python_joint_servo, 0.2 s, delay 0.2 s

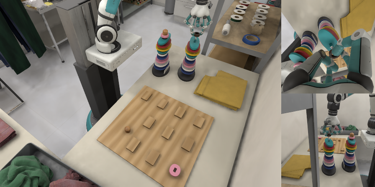R joints -43 16 95 -7 68 115, 468 347 323, 9 -7 -99, 36 -93 10, 53, tips 0 28 100, 26 -8 108, 24 24 148, -19 37 147, -26 -8 108. Torso joints 690. Base. Camera 719 -626 842, -37 54 -76, 83 56 0
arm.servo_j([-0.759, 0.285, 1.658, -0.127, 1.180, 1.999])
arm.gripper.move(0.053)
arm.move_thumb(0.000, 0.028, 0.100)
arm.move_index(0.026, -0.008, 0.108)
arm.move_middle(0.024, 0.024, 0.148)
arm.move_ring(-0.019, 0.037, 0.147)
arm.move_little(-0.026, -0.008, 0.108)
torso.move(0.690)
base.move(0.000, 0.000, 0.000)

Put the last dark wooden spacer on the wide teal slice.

arm.servo_j([-0.760, 0.287, 1.694, -0.126, 1.126, 2.007])
arm.gripper.move(0.038)
arm.move_index(0.025, -0.008, 0.109)
arm.move_middle(0.017, 0.023, 0.147)
arm.move_ring(-0.011, 0.035, 0.145)
arm.move_little(-0.025, -0.008, 0.109)
